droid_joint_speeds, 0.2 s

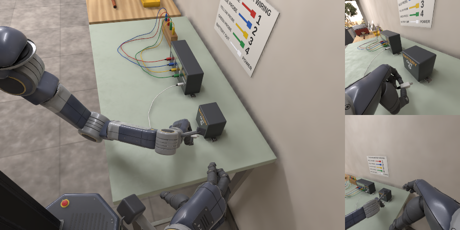R joints 30 59 -25 95 76 -87 22, 520 -85 349, -8 69 -72, 89 38 27, 96, tips 15 -12 123, 21 106 124, 4 106 125, -13 107 122, -28 104 102. L joints 1 32 -26 78 -35 -98 115, 590 222 49, 48 6 -88, 2 -100 -6, 3, tips 18 -34 106, 19 -58 108, 7 -45 64, -10 -42 58, -22 -41 52. Torso joints 615. Base. Camera 446 -270 800, 7 63 -78, 100 -3 7

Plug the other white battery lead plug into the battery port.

[0.00, 0.01, 0.00, 0.00, 0.00, 0.00, 0.00, 0.00, 0.000, 0.000, 0.000, 0.000, 0.000, 0.000, 0.000, 0.000, 0.000, 0.000, 0.000, 0.000, 0.000, 0.000, 0.000, 0.22, 0.05, -0.05, -0.13, -0.14, -0.30, 0.31, 1.00, 0.000, -0.006, 0.000, 0.001, 0.009, 0.000, 0.000, 0.000, 0.000, 0.000, 0.000, 0.000, 0.000, 0.000, 0.000, -0.003, 0.000, 0.000, 0.00]
